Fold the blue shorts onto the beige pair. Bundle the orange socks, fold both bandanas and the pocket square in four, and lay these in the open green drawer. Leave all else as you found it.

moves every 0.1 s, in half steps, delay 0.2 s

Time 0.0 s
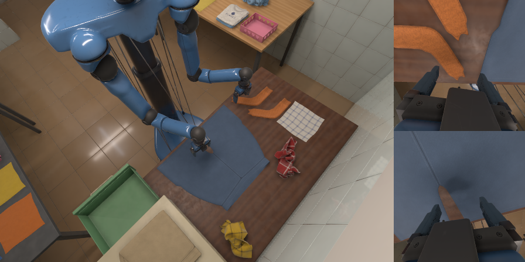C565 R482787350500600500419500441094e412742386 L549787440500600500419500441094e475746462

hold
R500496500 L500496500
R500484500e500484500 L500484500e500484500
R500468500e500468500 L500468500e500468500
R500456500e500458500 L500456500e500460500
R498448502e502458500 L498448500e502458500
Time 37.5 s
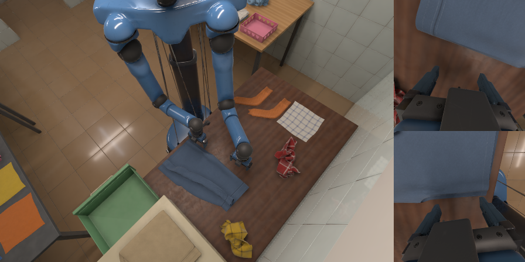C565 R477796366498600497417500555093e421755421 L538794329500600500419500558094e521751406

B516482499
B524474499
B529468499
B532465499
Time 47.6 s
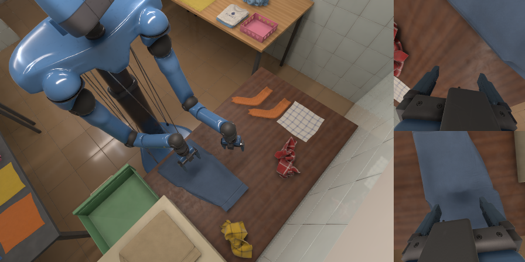C565 R470778326525594476431500428093e384755358 L530780349519598495405520523094e468747408

R498500494500494502491 L496498494500502500490
R497500490502486504500 L493500490500506502500
R499500486503478508500 L489500485502508504500
R499502482503472510500 L484500479502510504500
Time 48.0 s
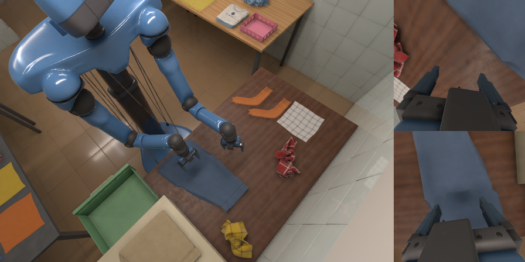C565 R469778325525595478434500425093e384754358 L529780348519598495405519525094e468747408

R496504478505470510500 L482502477500512504500
R494504478505470510500 L483504479500512504500
R497504480503470510500 L483502481502512504500
R497504482503470510500 L483502481502512504500
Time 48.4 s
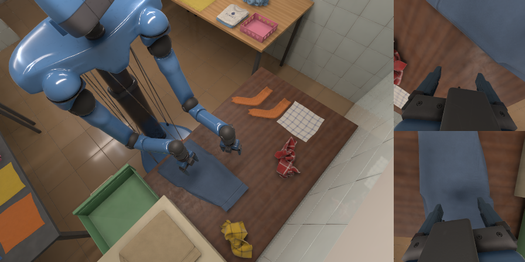C565 R469779320521597486453498412084e387753355 L526780343515599495407516533084e468746405

R497506480505470510500 L483502481500512504500
R499506480505470510500 L483502483500512504500
R497508480503470510500 L481504485502512504500
R497506482503472510500 L481506485502512504500
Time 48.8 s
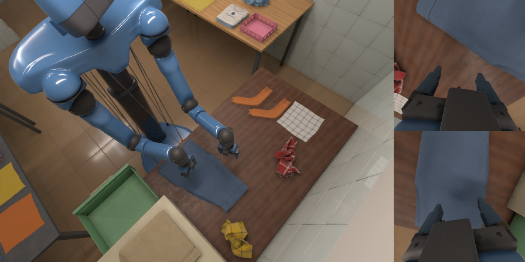C565 R468780316516598494474498403084e391752351 L522781339512599495410513541084e468745403

R497506482505472510500 L481504485502512504500
R499508482503470510500 L481504487500512504500
R499508482501468508500 L479506487500512504500
R499508482500470506500 L479508487502510504500
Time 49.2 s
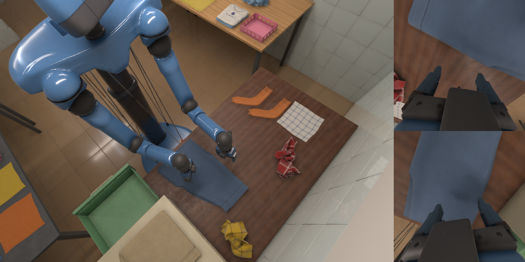C565 R468782312510600499497500400084e395750347 L518782336509600495414510550084e468745401

R499510482498470504500 L479508489502510504500
R499514480498468502500 L479510491502510504500
R501514480498468502500 L477514492502510504500
R501514482498468504500 L477514492502510502500
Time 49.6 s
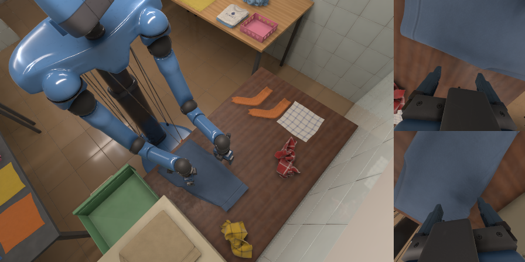C565 R468785308506600501521500402084e397749345 L513784334505600496418506557084e467745400

R501516484498468504500 L477516494502512502500
R501518484498470502500 L477518494502512502500
R501518482498470502500 L478520496502510504500
R501520482498468504500 L476522496502510504500
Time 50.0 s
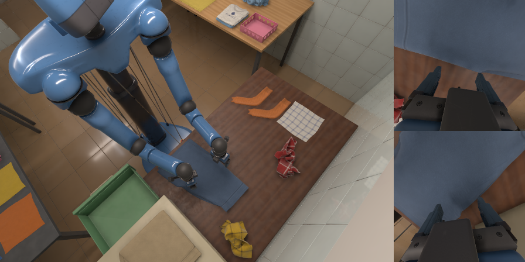C565 R468789304504600501544499410084e398748343 L508788332503600498423504563084e465745400

R501520484498468504500 L476522498502510502500
R501520484498470502500 L476522500502510502500
R501516486498476502500 L480518499500508502500
R501512492498482502500 L486512499500506502500
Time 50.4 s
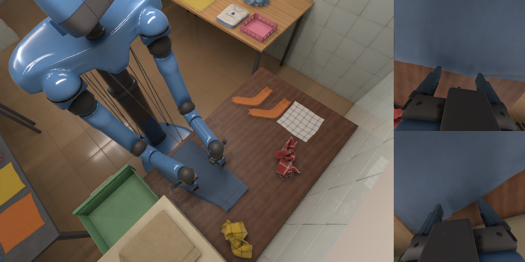C565 R468793300501600501564500423084e400746341 L503793331501600500428501569084e463746400

R502506496 L492506501
hold
R500500500500500500500
hold
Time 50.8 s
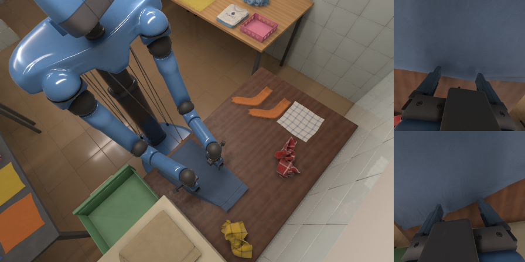C565 R468795299500600500570500429084e401746341 L501795331500600500430500571084e462746401

hold
hold
hold
L502498500
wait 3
R498518502 L500520502
R498538500 L500540504
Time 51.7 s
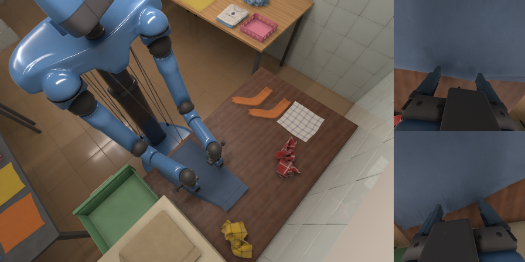C565 R468795299500600500570500429084e401746341 L501795331500600500430500571084e462746401

R500546500 L500548504
R502542500 L502544502
R500526500 L502526502
L500508502
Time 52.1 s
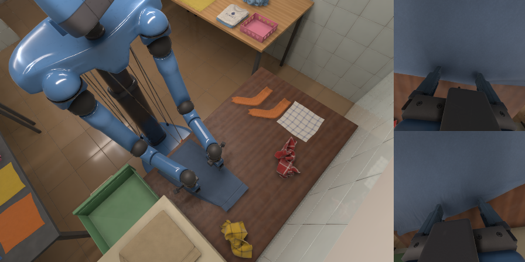C565 R468803299500600500570500429084e400746341 L501803332500600500430500571084e462746401

hold
L498498500502500502500
hold
R500500500 L500500500500500500500
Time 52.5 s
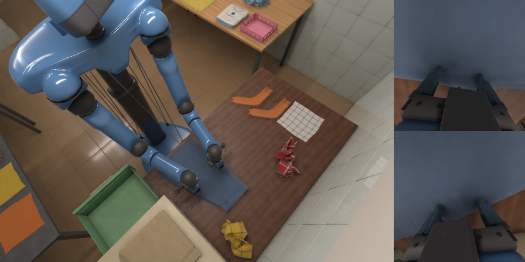C565 R468805299500600500570500429084e400746341 L502805332500600500430500571084e462746401

hold
R500502500 L500502500
R500504502 L500504500
R500506500 L500504500
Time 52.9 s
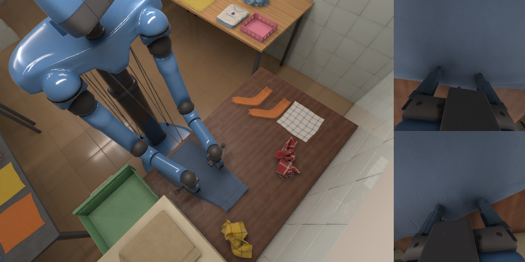C565 R468805299500600500570500429084e400746341 L502805332500600500430500571084e462746401

R500506500 L500506500
R500504500 L500508500
R500504500
R500506500
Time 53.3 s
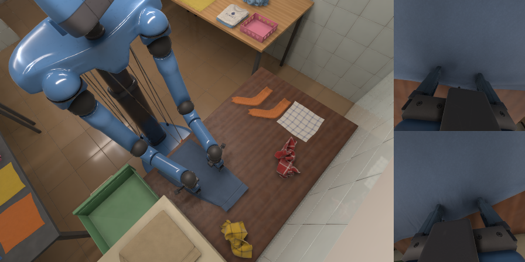C565 R468806299500600500570500429084e400746341 L502806332500600500430500571084e462746401

L500506500
R500506500
hold
L500508500
R500506500500500500490 L500508500500500500490
R500508500500500500490 L500506500500500500490
R500508500500500500490 L500506500500500502490
